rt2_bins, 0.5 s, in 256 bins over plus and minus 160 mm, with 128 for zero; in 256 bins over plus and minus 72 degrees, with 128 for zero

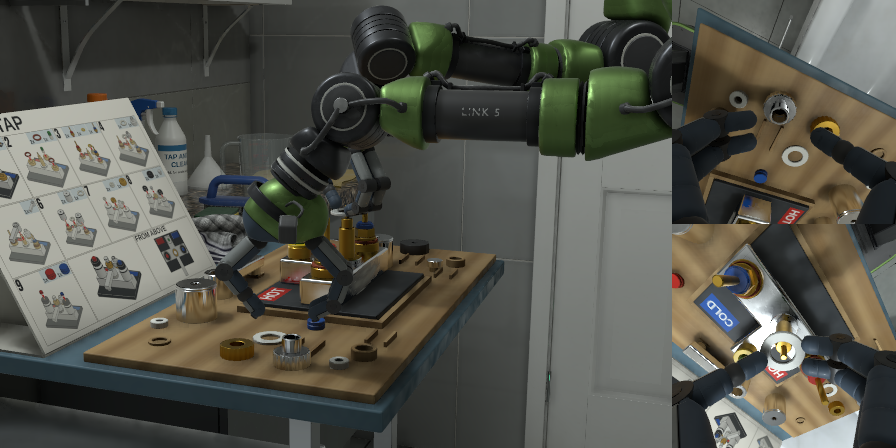R 478 -1 130, 0 0 -100, -85 52 0, 29, tips 0 -23 129, 12 23 131, -12 23 131. L 449 268 66, 0 0 -100, 94 34 0, 47, tips 0 32 130, 12 -32 131, -12 -31 130. Base. Camera 52 1174 379, 34 -92 -21, -94 -35 0

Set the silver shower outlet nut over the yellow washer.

0 128 127 128 128 128 128 228 128 128 128 128 128 128 128 128 128 128 128 128 128 128 128 160 128 128 128 128 128 128 128 128 128 128 128 128
